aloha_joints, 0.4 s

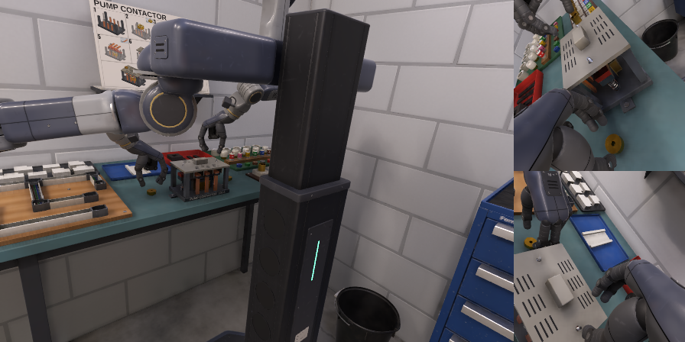R joints 44 101 -84 135 67 -70 70, 349 -57 143, 0 2 -100, 87 49 1, 39, tips 15 20 124, 23 74 125, 6 74 125, -10 42 64, -21 39 59. L joints 65 80 -97 110 104 -59 -47, 376 144 47, 0 1 -100, -8 100 1, 38, tips 15 -20 124, 24 -73 125, 6 -73 125, -10 -40 66, -22 -39 59. Torso joints 538. Base. Camera -473 450 390, 71 -63 -31, -63 -77 9
[1.138, 1.397, -1.699, 1.928, 1.814, -1.036, -0.820, 0.40, 0.015, -0.020, 0.124, 0.024, -0.073, 0.125, 0.006, -0.073, 0.125, -0.010, -0.040, 0.066, -0.022, -0.039, 0.059, 0.762, 1.761, -1.474, 2.351, 1.167, -1.216, 1.220, 0.40, 0.015, 0.020, 0.124, 0.023, 0.074, 0.125, 0.006, 0.074, 0.125, -0.010, 0.042, 0.064, -0.021, 0.039, 0.059, 0.538, 0.000, 0.000, 0.000]

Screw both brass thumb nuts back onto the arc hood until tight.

[1.137, 1.398, -1.698, 1.928, 1.815, -1.036, -0.820, 0.40, 0.015, -0.020, 0.124, 0.024, -0.072, 0.125, 0.006, -0.073, 0.125, -0.010, -0.041, 0.066, -0.021, -0.039, 0.059, 1.028, 1.682, -1.465, 2.288, 1.403, -0.988, 0.558, 0.40, 0.015, 0.020, 0.124, 0.023, 0.074, 0.125, 0.006, 0.073, 0.125, -0.010, 0.041, 0.065, -0.021, 0.039, 0.059, 0.538, 0.000, 0.000, 0.000]
